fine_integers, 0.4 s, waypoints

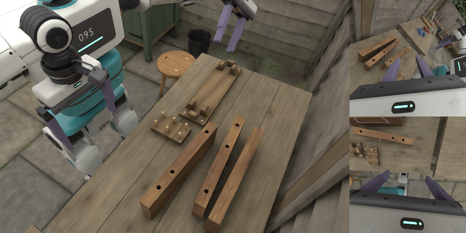R 310 -160 1123, 0 0 -100, 0 -100 0, 128. L 423 298 1151, 18 -83 -53, -51 -54 67, 56. Base. Camera 683 -316 1596, -37 50 -78, 80 60 0
30985,-16001,112328,31415,-16,1,12800,42256,29791,115064,21167,-4815,5127,5608,0,0,0

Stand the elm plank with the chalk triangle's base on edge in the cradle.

30994,-16022,112336,31417,-12,-5,12800,47924,15910,108362,19257,-9033,4472,5608,-23,-1,-4
